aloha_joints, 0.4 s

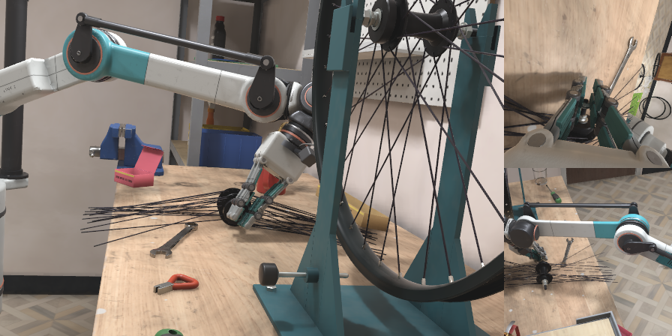R joints -17 67 98 -26 113 -122, 796 126 43, -27 -50 -83, -65 -54 53, 14. Torso joints 18. Camera 1303 -673 275, -52 84 -15, 84 54 10
[-0.292, 1.172, 1.703, -0.448, 1.975, -2.122, 0.12, 0.018]

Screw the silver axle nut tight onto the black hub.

[-0.294, 1.211, 1.680, -0.462, 2.007, -2.135, 0.24, 0.018]
